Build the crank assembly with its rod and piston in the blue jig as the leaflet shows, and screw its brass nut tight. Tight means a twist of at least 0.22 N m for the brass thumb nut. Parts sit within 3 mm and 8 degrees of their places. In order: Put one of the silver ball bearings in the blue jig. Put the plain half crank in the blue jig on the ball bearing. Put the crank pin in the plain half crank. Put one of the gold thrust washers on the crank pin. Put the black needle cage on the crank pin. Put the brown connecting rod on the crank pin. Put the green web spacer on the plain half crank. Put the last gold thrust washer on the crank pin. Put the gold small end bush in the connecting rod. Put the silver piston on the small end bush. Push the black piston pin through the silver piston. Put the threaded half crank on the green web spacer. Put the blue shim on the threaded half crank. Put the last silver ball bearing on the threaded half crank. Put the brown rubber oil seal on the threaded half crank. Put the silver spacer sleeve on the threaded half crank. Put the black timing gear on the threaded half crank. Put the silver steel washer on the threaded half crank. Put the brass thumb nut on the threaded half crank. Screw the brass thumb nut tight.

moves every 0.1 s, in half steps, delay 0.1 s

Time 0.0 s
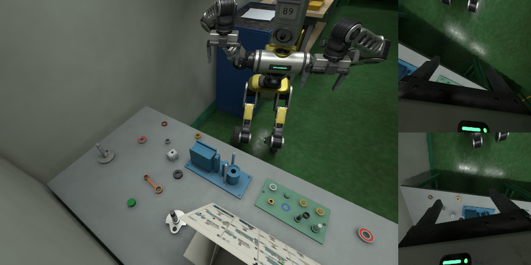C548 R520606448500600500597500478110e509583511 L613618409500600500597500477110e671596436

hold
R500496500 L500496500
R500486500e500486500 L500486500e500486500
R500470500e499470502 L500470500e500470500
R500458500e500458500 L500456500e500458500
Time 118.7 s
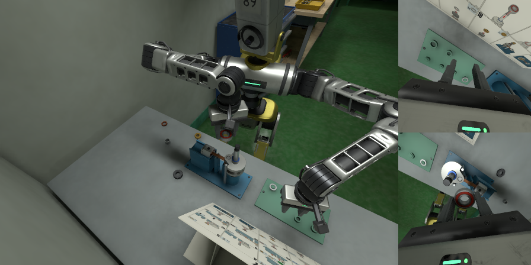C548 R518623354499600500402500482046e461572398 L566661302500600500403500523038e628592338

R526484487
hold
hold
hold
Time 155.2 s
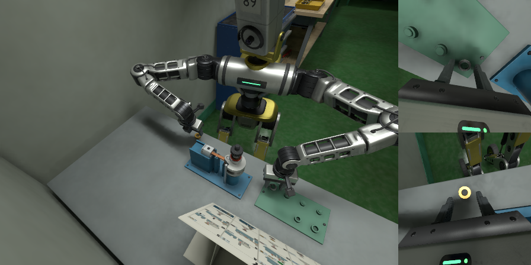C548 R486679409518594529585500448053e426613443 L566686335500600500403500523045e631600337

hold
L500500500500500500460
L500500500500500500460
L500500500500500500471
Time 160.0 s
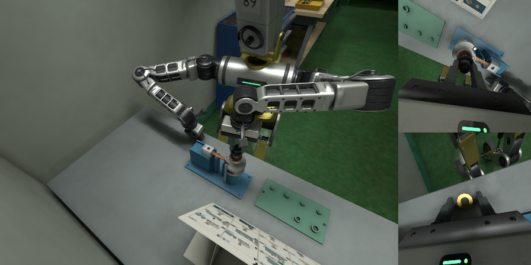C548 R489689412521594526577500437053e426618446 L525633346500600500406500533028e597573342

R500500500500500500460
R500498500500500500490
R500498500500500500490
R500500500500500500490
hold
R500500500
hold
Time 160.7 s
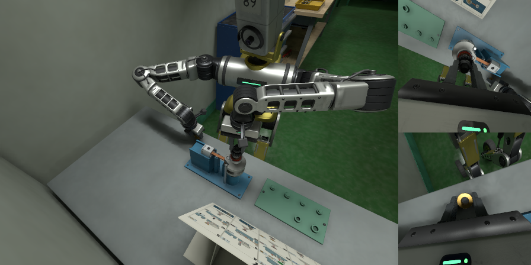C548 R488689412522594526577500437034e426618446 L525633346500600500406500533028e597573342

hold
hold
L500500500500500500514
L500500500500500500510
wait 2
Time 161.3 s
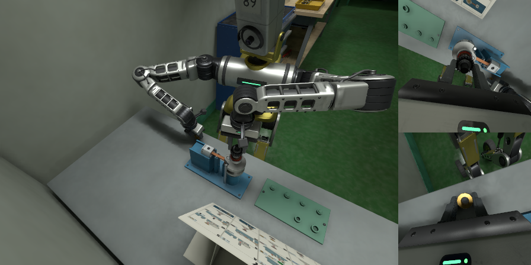C548 R488689412522594526577500437034e426618446 L525633346500600500406500533038e597573342

R500494500 L500494500
R500480500 L500478500
R502462497e497478501 L502464501
R507444488e498478492 L504456500
R513430473e500478472 L514462496
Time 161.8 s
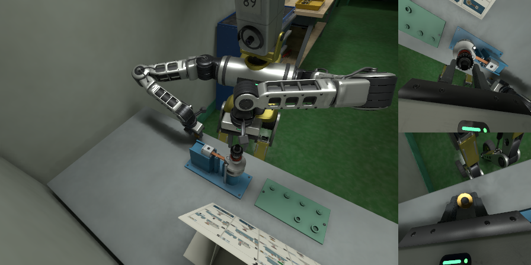C548 R488685412522594526577500437034e426616446 L525629346500600500406500533038e597571342

R520422456500498500500e502472448 L533478491
R529422441 L558498487
R534426432501498498500 L584514481
R536430426501498498500 L600524479
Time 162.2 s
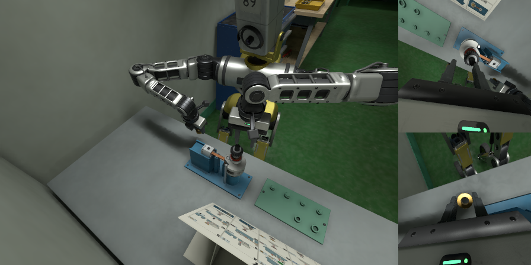C548 R493669403521594526578500437034e427610436 L532624345500600500406500533038e605570343

R537430424500496500500 L604530479
R537432424 L602536478e600532511
R536432426500498500500 L602542478e598536517
R536432426500498500500 L600540479e595542522
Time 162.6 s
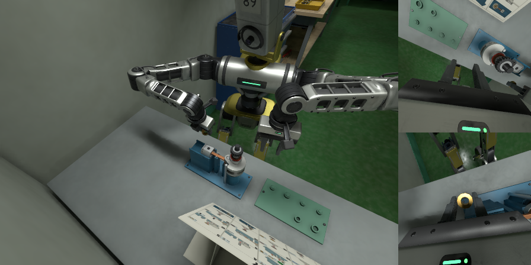C548 R500654387521594527579500439034e433603418 L554630340500600500406500533038e626576343

R536432426 L599540481e590548528
R537432424500498500500 L586536482e577546530
R536432426500496500500 L563526487e555534525
R537432424498496499500 L539514492
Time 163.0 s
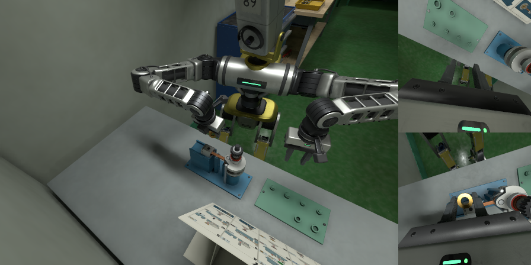C548 R508639371520594528580501440034e443596403 L575639336500600500406500533038e646586349

R537436424 L516506496
R538442422500498500500
R538454418500496500500
R537470424
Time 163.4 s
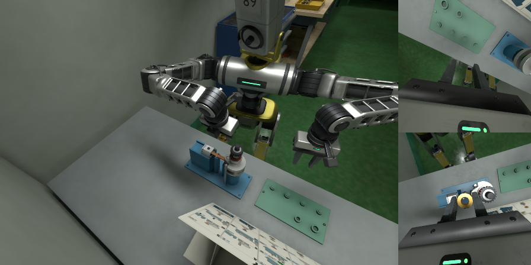C548 R516625355520594529582500442034e457589391 L580641335500600500406500533038e650589351

R527484444497498501500e563480471
R515492465e539480488
R504498484
hold
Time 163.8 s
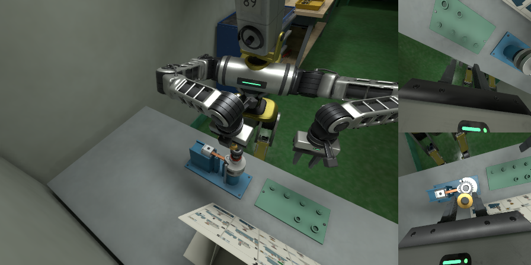C548 R522620342519594529583500444034e471585384 L580641335500600500406500533038e650589351

hold
R500500500
hold
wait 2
R507502511
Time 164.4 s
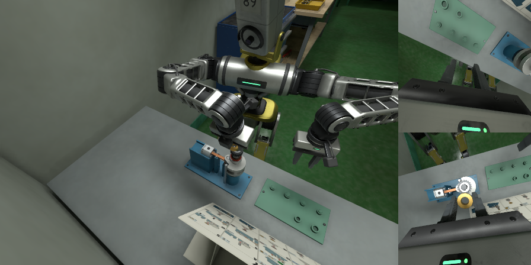C548 R522620342519594528583500444034e471585384 L579641334500600500406500533038e650589351

R516506521
R521510528
R521514528
R513520517
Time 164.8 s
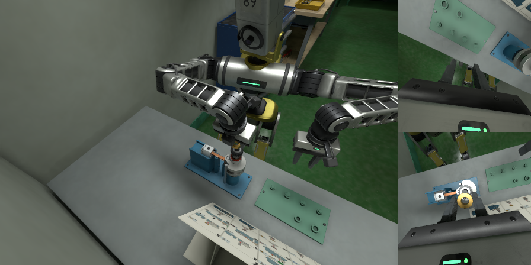C548 R525622345519594528583500444034e470585385 L579641335500600500406500533038e650589351

R504522505
R500522500
R500518500
R500518500
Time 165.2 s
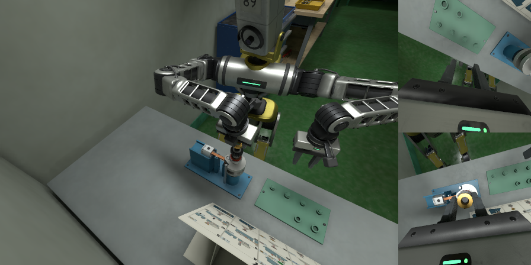C548 R527626348519594528583500444034e468587385 L579641334500600500406500533038e650589351

R500518500500500500514
R500512500500500500511
hold
hold
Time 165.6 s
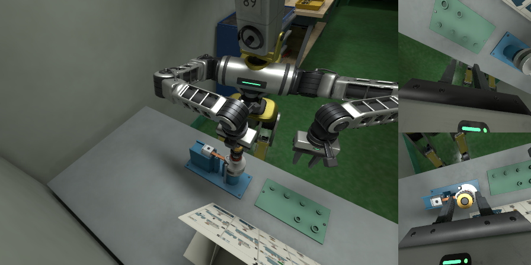C548 R527630348519594528583500444045e467589384 L579641335500600500406500533038e650589351

hold
R498500499496500502500
R498502499490500506500
R499502497481500512500
R499502497476500518500
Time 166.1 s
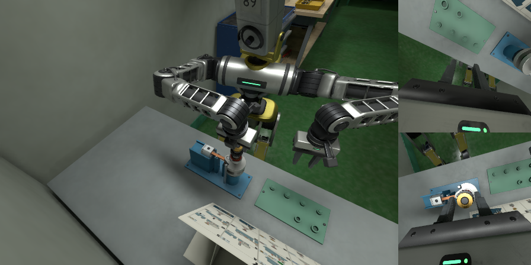C548 R526630348517595525583500444045e467588385 L579641334500600500406500533038e650589351

R498502496473500519500e499466513
R498502496474500517500
R498500496479500513500
R499500497486500508500
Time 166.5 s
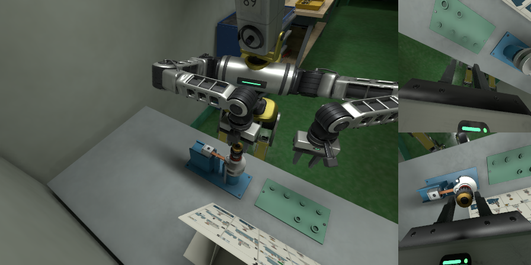C548 R526630347504600507583500444045e467582387 L579640335500600500406500533038e650589351

R500500500493500505500
hold
hold
R500500500500500500460
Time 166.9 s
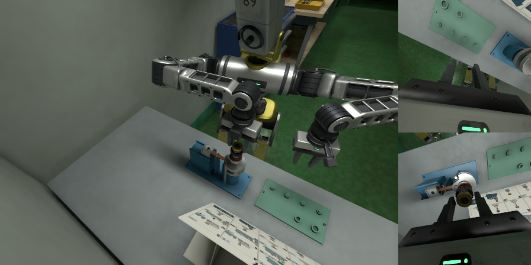C548 R526631347500600500583500444045e467580388 L579641335500600500406500533038e650589351

R500500500500500500460
R500500500500500500460
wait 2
R500500500501500498460
R500500500501500498490
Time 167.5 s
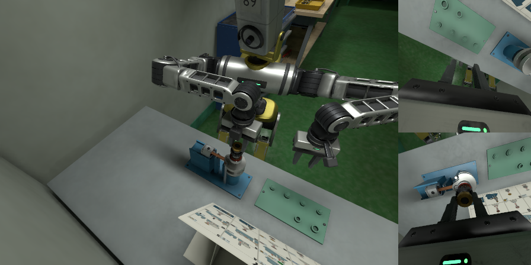C548 R526631347500600500583500444034e467580388 L579641335500600500406500533038e650589351

R500500500500500500490
R500500500500508500490
R500500500500544500500
R500500500500584500500
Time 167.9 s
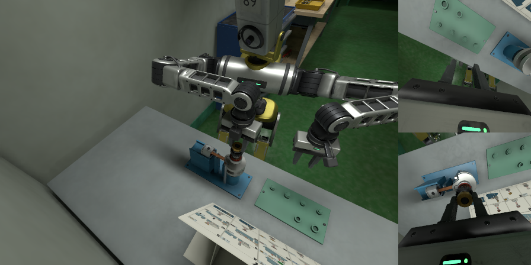C548 R526631347500600500579500439034e467580388 L580641335500600500406500533038e650589351

R500500500500604500500e508476509
R500500500500606500500
R500500500500606500500
R500500500501608498500e509472512
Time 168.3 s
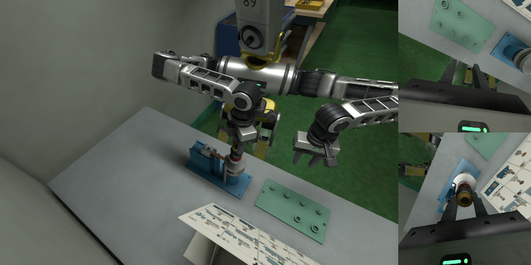C548 R526631347500600500517500401034e468576390 L580641335500600500406500533038e650589351

R499500502501608498500
R501500503500608500500
R501500503500606500500
R501500503501606498500
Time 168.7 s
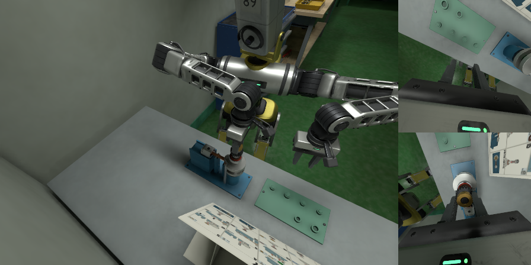C548 R526631347500600500441499419034e470571392 L579641334500600500406500533038e650589351

R499500502501608498500e517472514
R501500503501608498500
R501500503501608498500
R502500501501606498500
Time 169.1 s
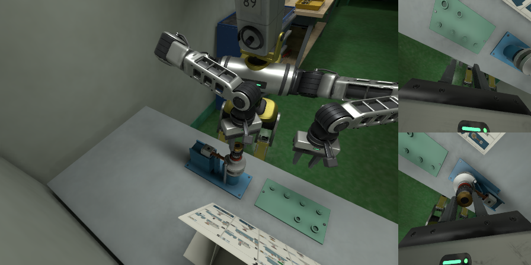C548 R526631347500600499401500485034e473565395 L580641334500600500406500533038e650589351

R502500501503606499500e526470515
R502500501501608498500
R502500501500608500500
R502500501500606500500
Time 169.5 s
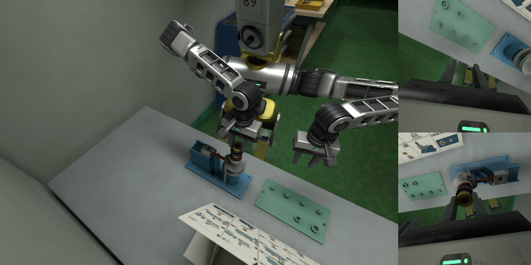C548 R526631347500600500420500560034e478559399 L579640335500600500406500533038e650589351

R502500501501606498500
R500500500501608498500
R500500500501608498500
R502500501500600500500e543476518
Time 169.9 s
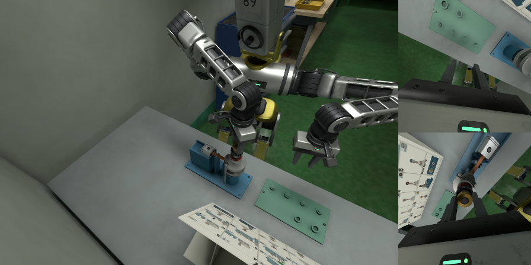C548 R526631347500600500487500599034e485553402 L579641335500600500406500533038e650589351

R502500501500562500500
R500500500500522500500
R500500500
hold
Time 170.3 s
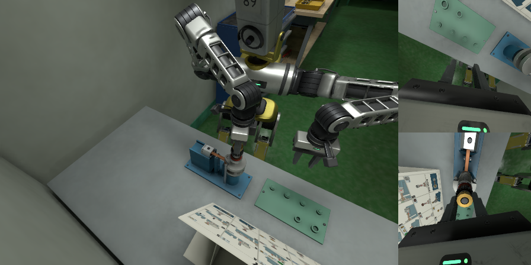C548 R526631347500600500525500597034e491550405 L579641335500600500406500533038e650589351

R500500500500500500514
R500500500500500500511
hold
hold
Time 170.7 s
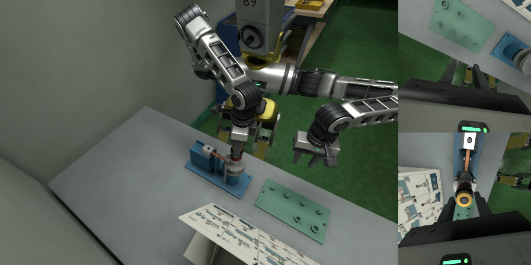C548 R526631347500600500525500597045e490550405 L580641335500600500406500533038e650589351

R500500500500492500500
R500500500500454500500
R500500500500414500500
R500500500500394500500
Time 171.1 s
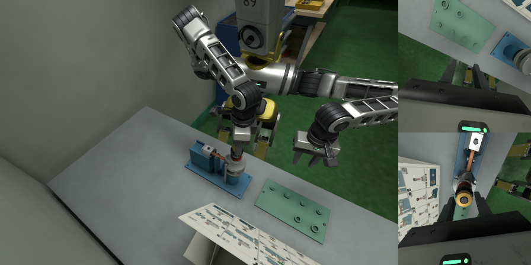C548 R526631347500600500502500600045e489551404 L580641335500600500406500533038e650589351

R500500500500390500500
R500500500499388502500
R500500500499388502500
R500500500500390500500e475526483
